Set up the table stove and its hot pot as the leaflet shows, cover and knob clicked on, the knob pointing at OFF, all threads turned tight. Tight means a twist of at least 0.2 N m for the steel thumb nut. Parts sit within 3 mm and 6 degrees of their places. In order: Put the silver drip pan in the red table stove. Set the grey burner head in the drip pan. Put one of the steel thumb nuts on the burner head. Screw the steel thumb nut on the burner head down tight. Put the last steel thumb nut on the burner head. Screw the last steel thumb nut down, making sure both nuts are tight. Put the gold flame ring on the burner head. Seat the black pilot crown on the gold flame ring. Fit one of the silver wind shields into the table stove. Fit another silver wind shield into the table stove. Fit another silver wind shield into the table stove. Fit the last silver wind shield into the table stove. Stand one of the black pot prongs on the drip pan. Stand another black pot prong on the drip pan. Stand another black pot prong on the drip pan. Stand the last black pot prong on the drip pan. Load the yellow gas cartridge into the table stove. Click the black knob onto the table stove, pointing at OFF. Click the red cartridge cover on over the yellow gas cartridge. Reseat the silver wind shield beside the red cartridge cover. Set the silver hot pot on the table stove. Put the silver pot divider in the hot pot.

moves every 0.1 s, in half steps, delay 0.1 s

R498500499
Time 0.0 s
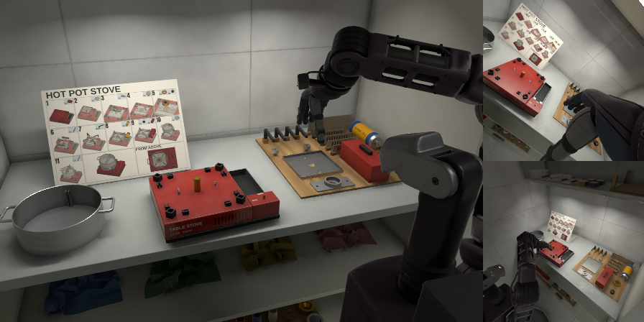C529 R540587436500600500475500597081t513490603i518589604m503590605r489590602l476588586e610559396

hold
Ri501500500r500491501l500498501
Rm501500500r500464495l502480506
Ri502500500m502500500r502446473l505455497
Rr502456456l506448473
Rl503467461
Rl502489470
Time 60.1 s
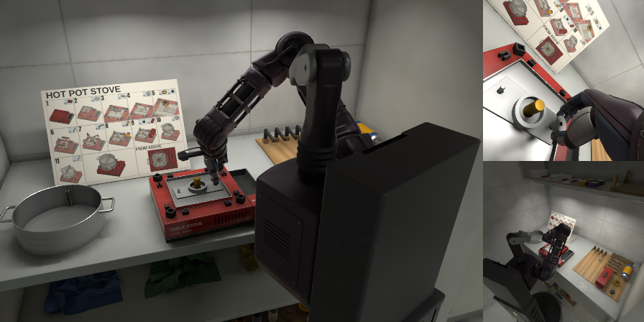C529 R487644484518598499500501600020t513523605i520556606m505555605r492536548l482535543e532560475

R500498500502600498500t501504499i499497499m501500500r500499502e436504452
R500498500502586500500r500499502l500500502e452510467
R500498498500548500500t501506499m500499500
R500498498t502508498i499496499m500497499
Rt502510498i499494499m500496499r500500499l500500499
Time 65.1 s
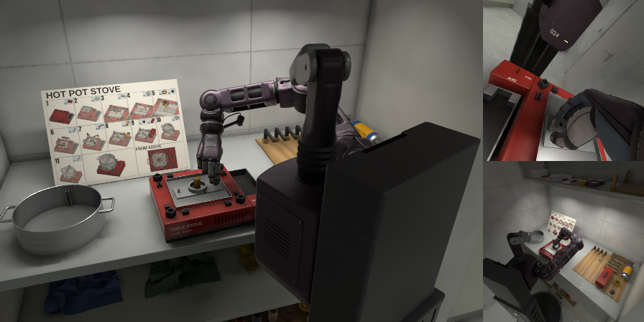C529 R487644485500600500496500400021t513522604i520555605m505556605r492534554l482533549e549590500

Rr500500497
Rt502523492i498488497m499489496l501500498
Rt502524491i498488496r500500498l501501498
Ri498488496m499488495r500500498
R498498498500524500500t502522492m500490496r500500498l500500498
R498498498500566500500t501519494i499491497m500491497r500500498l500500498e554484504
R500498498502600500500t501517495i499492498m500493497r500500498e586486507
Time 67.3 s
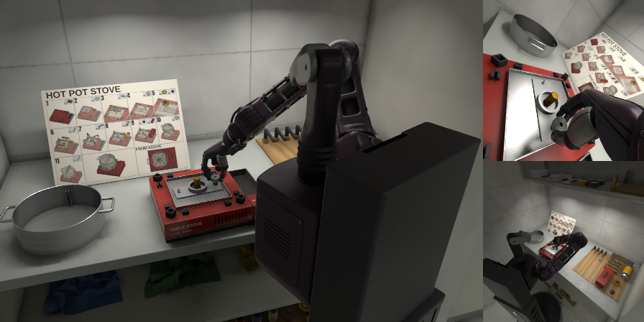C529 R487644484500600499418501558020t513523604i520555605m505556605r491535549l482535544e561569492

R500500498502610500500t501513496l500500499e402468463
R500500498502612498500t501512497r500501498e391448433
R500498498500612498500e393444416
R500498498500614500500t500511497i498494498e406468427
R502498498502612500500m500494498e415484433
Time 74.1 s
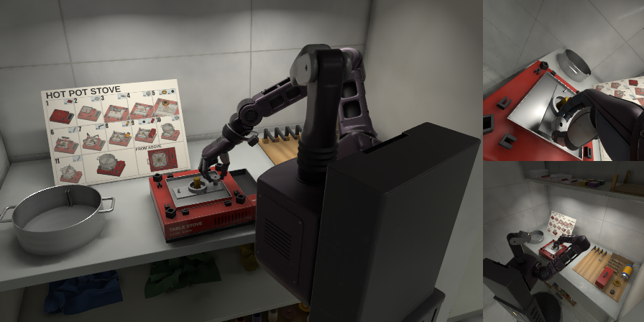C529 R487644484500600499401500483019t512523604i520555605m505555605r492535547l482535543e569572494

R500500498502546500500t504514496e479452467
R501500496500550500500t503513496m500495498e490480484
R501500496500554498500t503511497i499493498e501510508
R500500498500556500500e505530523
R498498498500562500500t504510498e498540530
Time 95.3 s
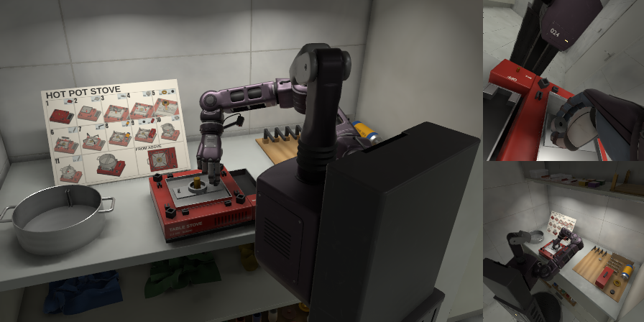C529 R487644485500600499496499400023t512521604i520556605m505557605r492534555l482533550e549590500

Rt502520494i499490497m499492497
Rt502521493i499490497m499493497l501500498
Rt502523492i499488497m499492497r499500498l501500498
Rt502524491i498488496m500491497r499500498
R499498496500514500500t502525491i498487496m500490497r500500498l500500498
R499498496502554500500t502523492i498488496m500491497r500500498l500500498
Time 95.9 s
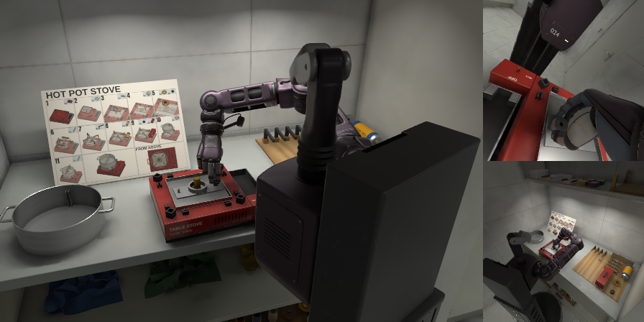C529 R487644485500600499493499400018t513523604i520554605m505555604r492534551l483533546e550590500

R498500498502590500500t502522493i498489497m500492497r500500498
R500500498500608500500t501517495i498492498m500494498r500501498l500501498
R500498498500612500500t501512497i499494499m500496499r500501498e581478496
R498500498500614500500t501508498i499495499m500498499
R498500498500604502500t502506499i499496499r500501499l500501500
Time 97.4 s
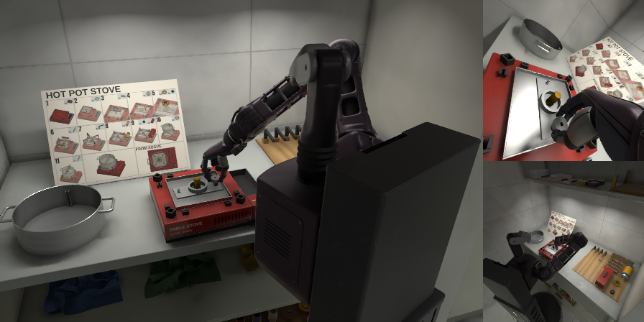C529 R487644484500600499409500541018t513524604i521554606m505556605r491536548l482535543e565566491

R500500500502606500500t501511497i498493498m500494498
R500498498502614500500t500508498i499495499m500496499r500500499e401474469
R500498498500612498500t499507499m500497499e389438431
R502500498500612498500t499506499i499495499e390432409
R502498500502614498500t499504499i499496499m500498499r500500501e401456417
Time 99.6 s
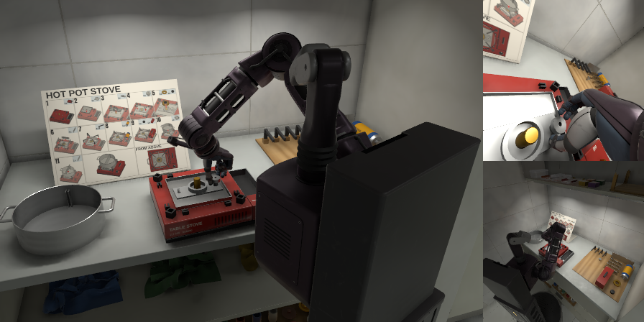C529 R487644484500600500550500587035t513516604i520563605m505563605r492535553l482533549e528559472

R500500498500438500500
R500500498500404500500
R500498498500390502500r500499501e582502550
R500498498500386502500e599526571
R500500498500386500500e612556587
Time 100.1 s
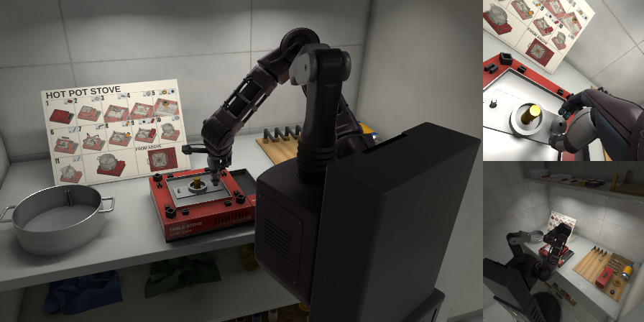C529 R487644484500600500473501596034t513516604i519563605m505562606r492534555l482533550e544560482

R500500498500388500500e618580588
R500500498500390502500e615580570
R500500500500394502500e598570547
R500500498500402500500
R500500498498410500500
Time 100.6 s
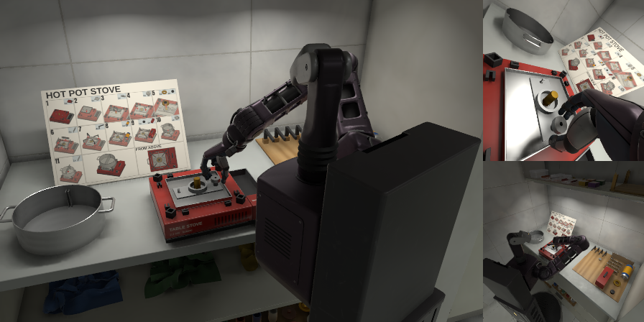C529 R487644484501600500409501541034t513516604i519563605m505562606r492534556l482533550e566574496

R498498500498416502500e530534513
R496498501498420502500e523564524
R498500502500420502500
R500500500500412500500
R498500498500400500500
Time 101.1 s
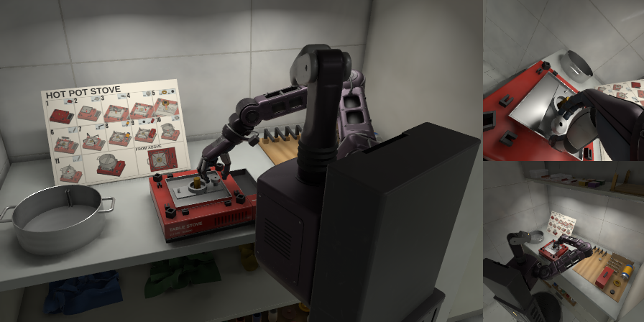C529 R487644485500600500405500468034t513516604i519563605m505562606r492534556l482533550e573587500

R499500496500392500500
R498500498500390500500e430536508
R498500498500400500500e423518501
R499500496500414500500e426492493
R499500496500424500500e430454482
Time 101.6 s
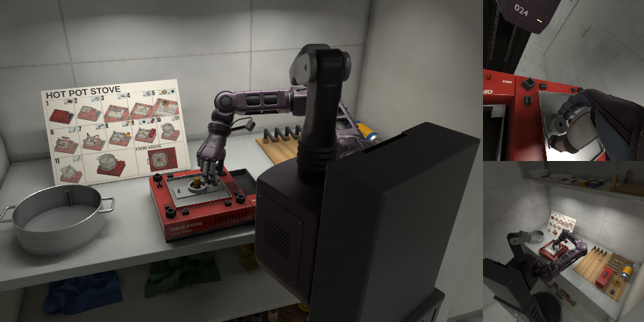C529 R487644484500600500466500406034t513516604i519563605m505562606r492534556l482533550e559598503

R500498498502448500500e447442478
R500498498502476500500
hold
hold
Rt500503500i500498500m500497500
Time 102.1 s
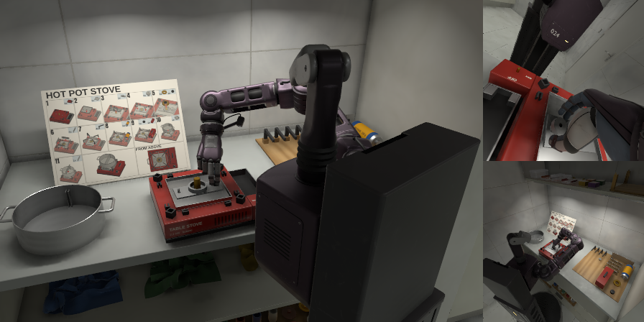C529 R487644484500600500496500400034t513516604i519563605m505562606r492534556l482533550e549590500

R498500498t500505500i500495500m500494500
Rt500505500
Rt500505500i500495500m500495500
Rt500504500i500496500
Rt500507498i500496499m500495498r500500499
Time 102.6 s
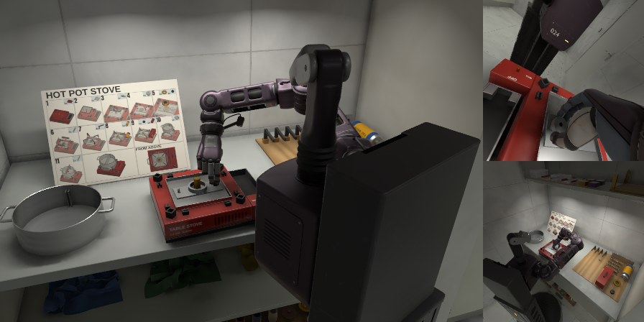C529 R487645485500600500496500400022t513521605i520556605m505556606r492534556l482533550e549590500

Rt502519494i499491497m499490496r500500498l500500498
Rt503525491i499489496m499487494r500500497l501500498
Rt502522492i499490497m500489495
Rt502521493i499490497m500489496r500500498l501500498
Rt502519494m500491497r500500498
Rt502517495i499492498m500492497r500500498l500500498
R500498498500502500500t502514496i499493499m500493498r500500498l500500498
R500498498500532500500t501511497i499495499m500494498r500500498
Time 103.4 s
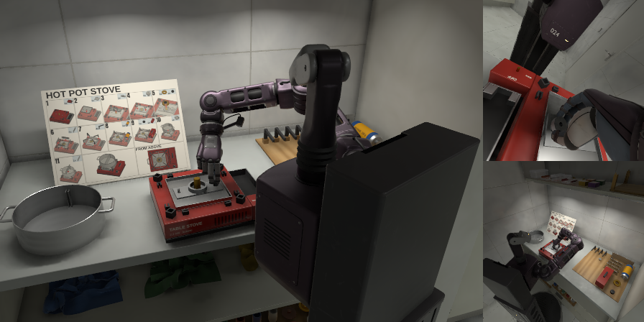C529 R487645485500600500496500400019t513523604i520555605m505554605r492534551l482533546e549591500

R501500496500574500500t501509498i499496499m500495498r500500498l500501498
R503500496500604500500t501507498i499497499m500496498r500501498
R500500498500612500500
R500500498500612500500l500501499e572466490
R500498498500610500500t503510498i499495499m500494498r500501499
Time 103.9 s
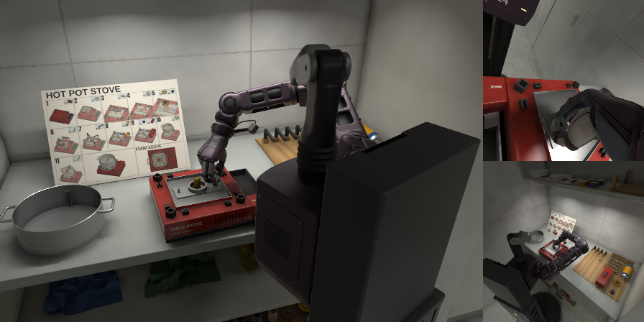C529 R487645485501600500429501429020t512523604i520556605m505555605r492534548l482534544e567585500

R499498496500594502500t503516496i499492498m499491497
R499498496500570502500t503519494i499490497m499490496
R499498496500552500500t503518494i499491497r499501499e475412450
R500500498500546498500t503516495i499492498m500492497e467418449
R501498496502546498500t503514496i499494498m500493498e475446462
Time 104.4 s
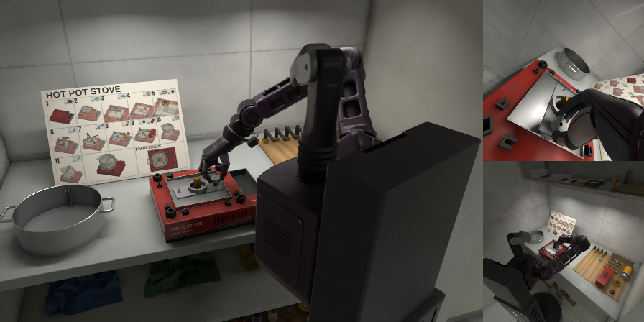C529 R487645485500600499401500486019t512523604i520555605m505554605r492535547l482535543e568569493

R501500496500548498500t503512497e492480487
R501500496500554500500t503511497m500494498e503512508
R500500498502558500500t504510498i499494499e507532523
R500498498502562500500e500542528
R500498498502578500500e474536524
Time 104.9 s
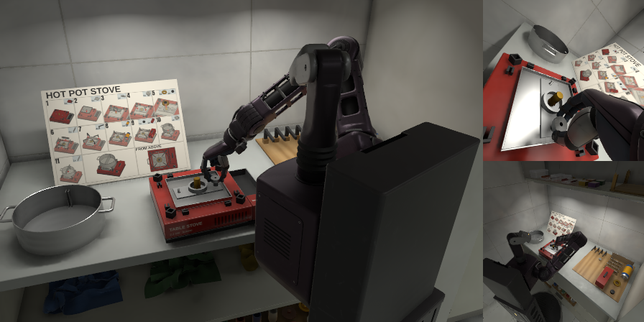C529 R487645484500600499405501531019t512523604i520555605m505555605r491536547l482535543e566566490

R498500498502598500500t502509498i499494498
R499500496502610498500t502507499i499495499m500495499e410482479
R499500496502612498500t501505499i499496499m500496499r500500501e396464454
R499500496500614498500t501504499i500497499m500497499l500500501e388444425
R500498498502614498500t501503499i500497499r500499502l500499502e395450418
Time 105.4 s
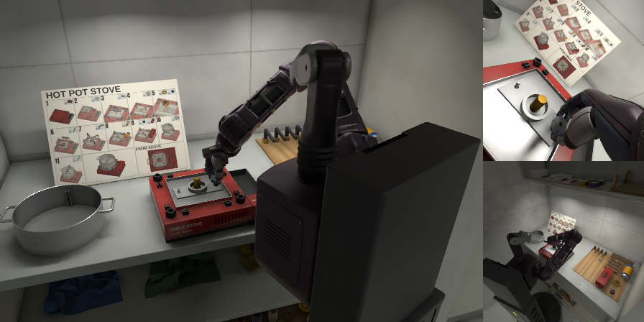C529 R487645484500600499460501592020t513523605i520556606m505555606r491536547l482535543e550566489

R500498498502614498500i500498499m500498499r500499503l501499503e406472426
R500498498502608498500t502505499i499497499m500497499e422492442
R498498498500574498500t502509498i499496499m500496499
R499498496500532498500t503514497i499494499m500494498r500501499l500501499
Rt503515496i499493498m500493497r500501498
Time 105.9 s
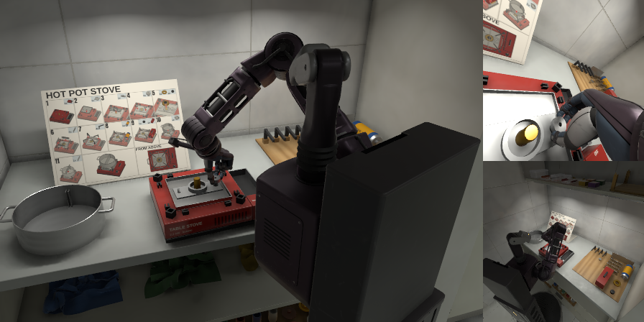C529 R487645484500600500549500587020t512522604i520555605m505555606r491535551l482534546e528560473

Rt503513497m500493498l500500498
Rt502509498i499495499m500495499l500500499
Rt501503500i500498500m500498500
Rt500499500i500501500m500501500r500500501l500500501
R498500498t500497500i500503500m500503500
Rt500495500i500505500m500505500
Rt500494500i500507500m500509499r500500502l500500501
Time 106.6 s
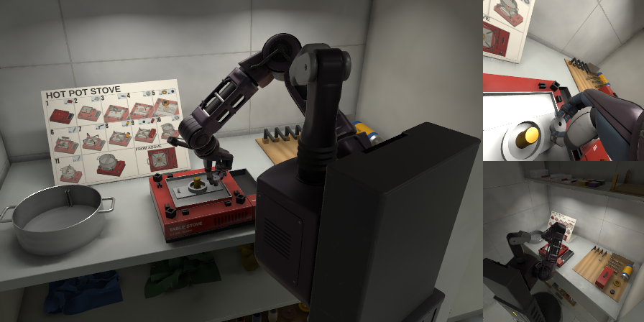C529 R487645484500600500550500587024t513521605i520558605m505556606r491535550l482534545e528560473

Rt500496500i500504500m500507499l500500501
Rm500503500l500500501
Rr500500502l500500501
Rm500499500l501498503
hold
Rr500500502
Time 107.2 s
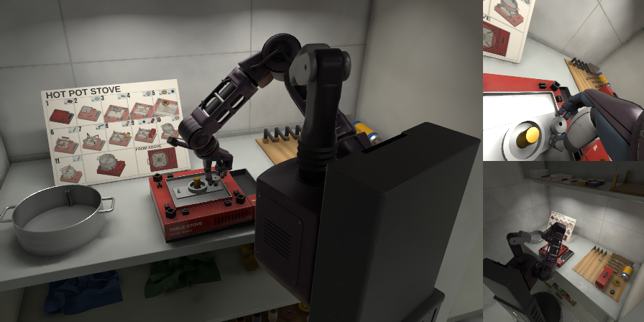C529 R487645484500600500550500587034t512516605i520563605m505563605r491535553l482533548e528560473

R500498498500496500500l500500501
R500498500500460500500
R500500500500418500500r500499501e547482513
R502500498500392500500l500500501e571494539
R503500496500386500500
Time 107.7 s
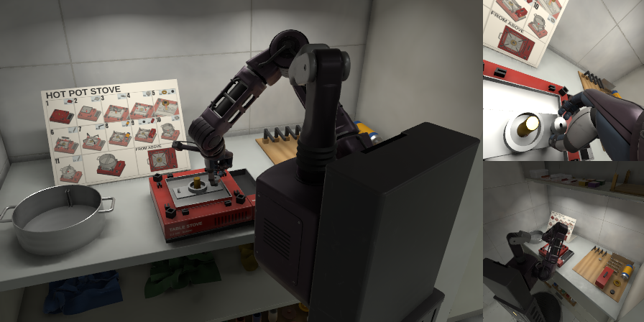C529 R487645485501600500514500599034t512516605i520563605m505562605r491535555l482532550e532558474

R501500496500388502500e602536576
R499500496498388502500e616568588
R500500500500390500500e619584582
R500500502500390500500e609578558
R500500500500398502500e588564537
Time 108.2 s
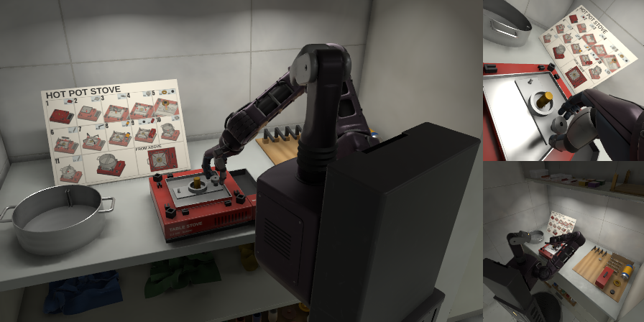C529 R487645484501600500418501557034t512516605i520563605m505562605r492534555l482532550e563573495

R500500498498406502500
R500500498498412500500
R496498499500418502500e526546518
R496498501500420502500e516572527
R500500502500416500500
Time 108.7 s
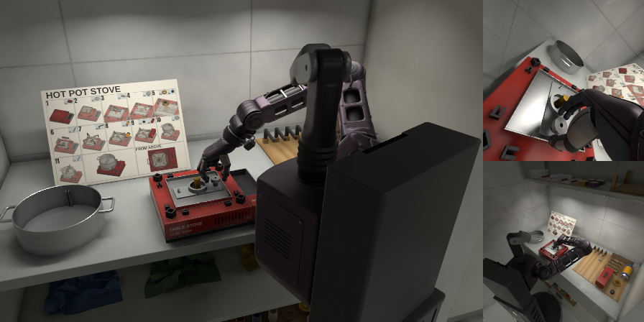C529 R487644484500600500401500490034t512516605i520563605m505562605r492534555l482532550e572581498

R500500500500406500500
R499500496500398500500
R499500496498390500500e436544511
R498500498498394500500
R498500498500406502500e424506497
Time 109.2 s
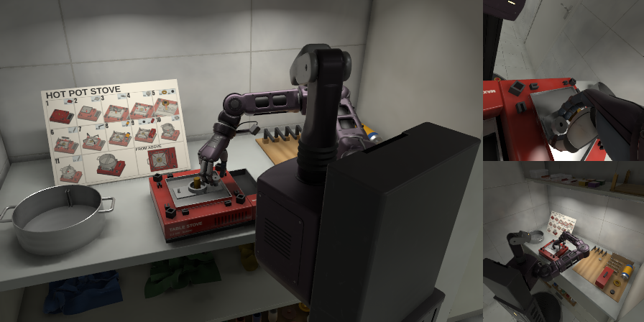C529 R487644485500600499452500412034t512516605i520563605m505562605r492534555l482532550e561598504

R499500496500416500500e429468486
R501498496502436500500e436440479
R500498498502464500500
Re487480492
hold
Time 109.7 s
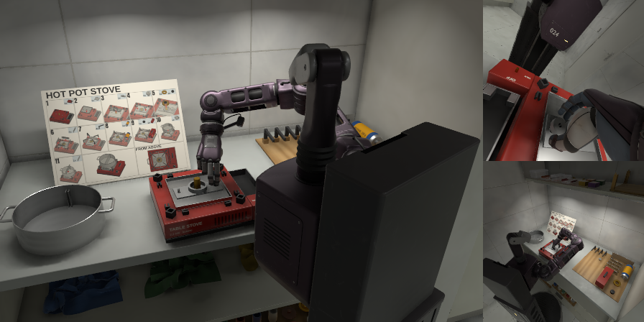C529 R487644484500600499496499400034t512516605i520563605m505562605r492534555l482532550e549591500

hold
hold
hold
Rt500504500i500496500m500496500
Rt500506500i500490500m500495500
R498500498t500506500i500495500m500495500
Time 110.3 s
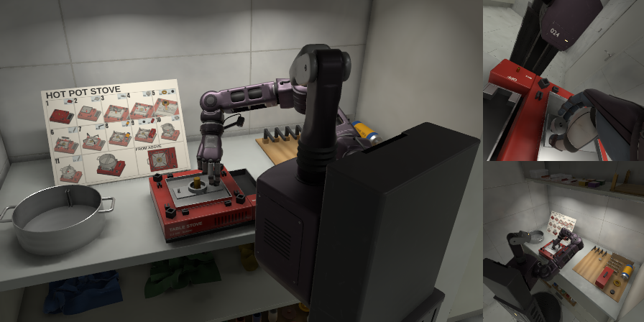C529 R487645484500600500496500400031t513518605i520561605m505561605r492534555l482532550e549590500

Rt500506500i500494500m500495500
Rt500503500i500499500m500495500
Rt500505498i500497499m500498499
Rt501519494i499490497m500493497r500500499l501501498
Rt503531486i498484494m499487493r500500497
Rt504535483i497482493m499484492
Rt504536482i497481492m499483492l501500498
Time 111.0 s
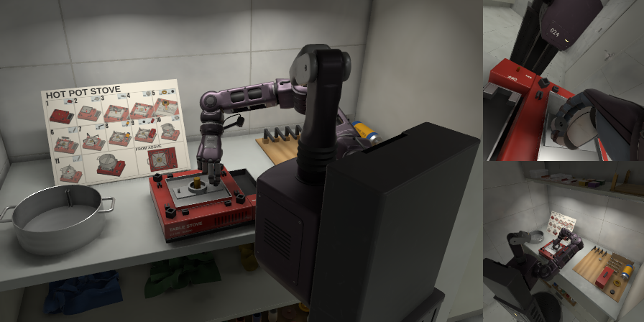C529 R487645485500600500496500400018t513524604i521554605m505555604r492534553l482533549e549590500

Rt505538479i496479491m500481491r500500498
Rr500500498l500500498
Rt504536481i498480492m500483492r500500498l500500498
Rt501535482m500485493r500500498l500500498
R498498498500502500500t499533484i501481493m500487494r500500498
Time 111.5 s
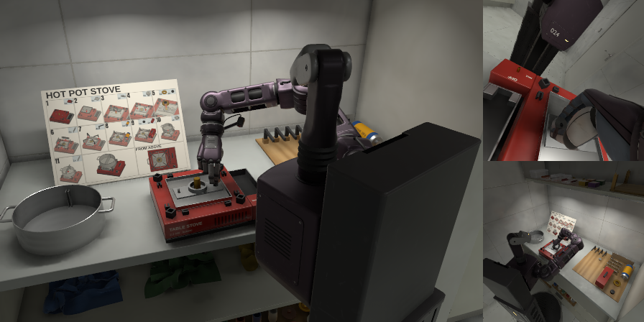C529 R487645485500600500496500400016t516525604i520554605m503553604r492534551l482533546e549590500

R501498496500536500500t498529487i495485495m501488495r500501498l500500498
R501498496502580500500t498525490i495489496m500490496r500501498
R499498496502606500500t499521493i497490497m500491497l500501499
R498498498500612500500t500518494i498491497m500492497r500501499l500501499
R496500499500612500500t502516495i498492497m500492497e572466490
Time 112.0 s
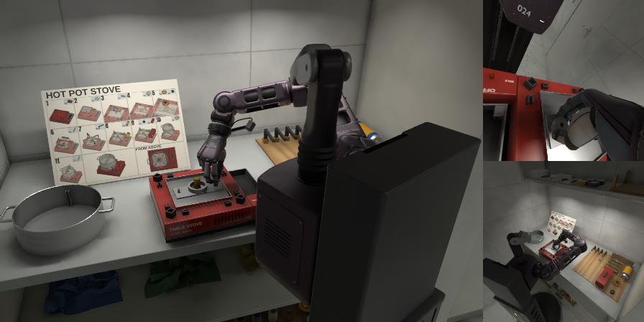C529 R488645484500600501444501417018t511524604i521553605m505555605r492535548l482534544e564587501

R496500499500612500500l500501499
R496498499500592502500t503520493i498491497m500490496
R498498500500568502500t504526490i498487496m500487495
R498498500500552502500t505531486i497485494m499485493e475414450
R498498500500546500500t505532486i497485494m499484493e469426451
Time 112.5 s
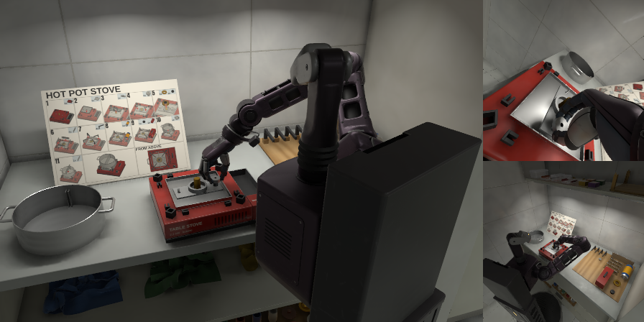C529 R487645484500600500402500478018t511524604i521553605m506555605r492536547l482535543e569573495

R500498500500546498500t505531486m499485493e477452466
R500500500500550498500t506529487i497486494e492486489
R500500502500556500500t507527489i497487495m499485494e504516513
R500498502500560500500t507525490i497488495m499486494e506536525
R500498502500564500500t507524491i498488496e498542530
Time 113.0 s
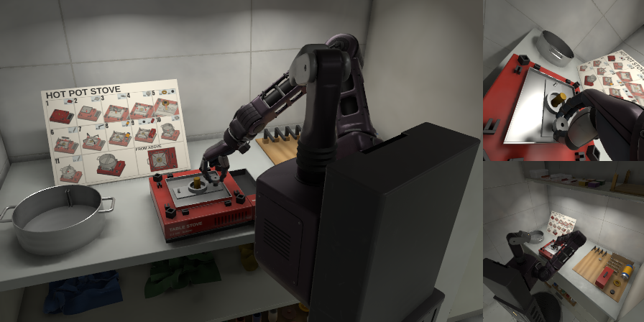C529 R487645484500600500403500526017t510525604i520552605m505556605r492536547l482535543e565566491

R500500502500582500500t507523492i498489496m500487495e470534522
R500498502502602500500t507522492
R500498502502612498500e409480474
R502500500500616498500t507521492i497490496m499488495e396462452
R504500501500614498500t509521493i498491497e392446425
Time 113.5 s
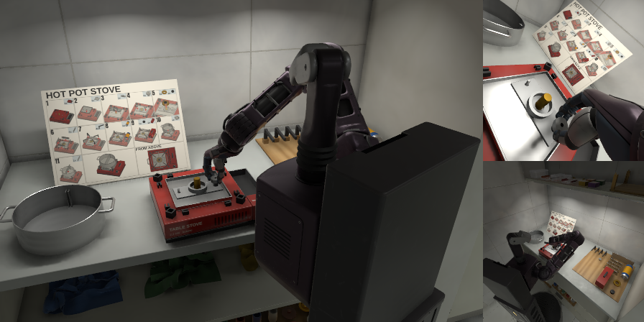C529 R486645484500600499452500588017t509524604i521551605m507557605r492536547l482535543e549566488

R506498503500616498500t511520493i498492497m498487495e397454420
R508498501503618496500t513523492i498492497m498485494e406474425
R508498499501608496500e425494445
R508498499500572498500t516522492e454500467
Rt508521492i497494498m498482493e483502489
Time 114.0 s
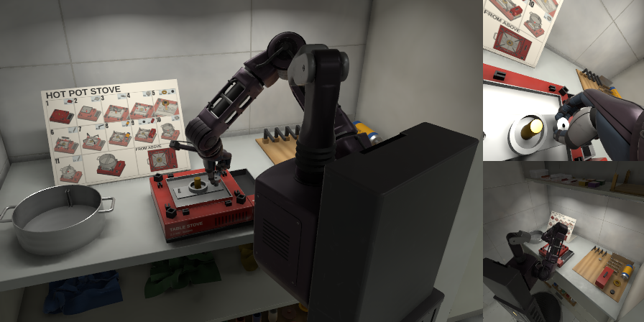C529 R486645485500600500538500593014t512526604i521548604m506558605r492536547l482535543e530560474

R511498492500508498500t498510496m498482492
R506498489498502498500t494504499i499496499m499490497
Rt493499501i500497499m500494498r500501499
Rt493495502i501499500m501496499
Rt493493503i501500500m500497499
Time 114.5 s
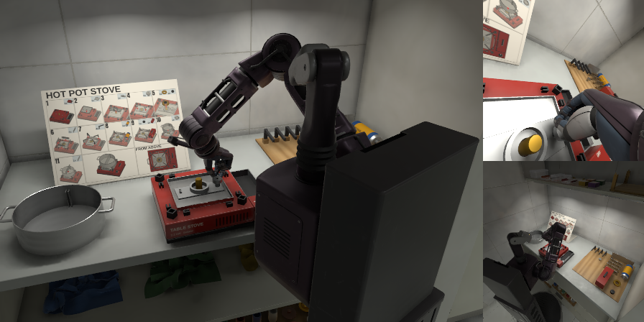C529 R487645486500600501550499587000t521542599i519547604m505552605r492536547l482535543e528560472

Rt492488505i501504501m500501500r500499501l500500501
Rt491479505i501511501m500508500r500498505l500499503
Rt491474505i501514500m500511500r500498508l500498504
Rt491472505i500512500m500510500
Rt489473503
Rl501500501
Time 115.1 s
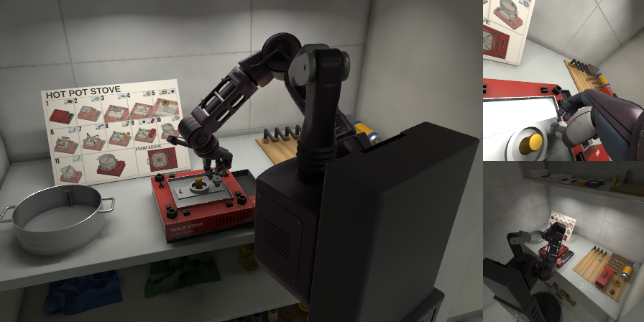C529 R487644485500600501550500587031t515519604i520563605m505563605r492534554l481533546e528560472

Rt499497500r500500501l501500501
Rt502504500
Rl500500501
Rl500500501
Rl500500501
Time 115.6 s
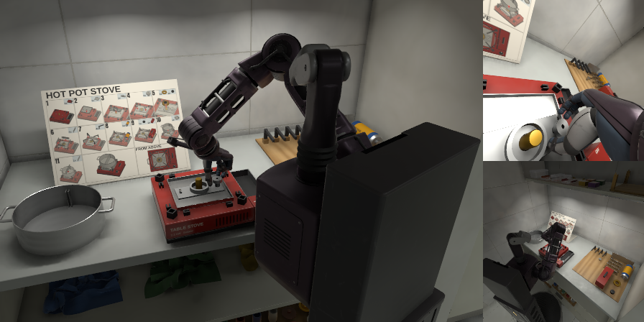C529 R487645484500600500550500587038t513514604i520564605m505564605r492534555l482533548e528560472

Rt500501500l500500501
Rl500500502
hold
R498496498t500499500i500501500m500501500
R500484498e502486486
R502472502e509474477
R511462522500494500500e530472490
R523458548500488500500e553478512
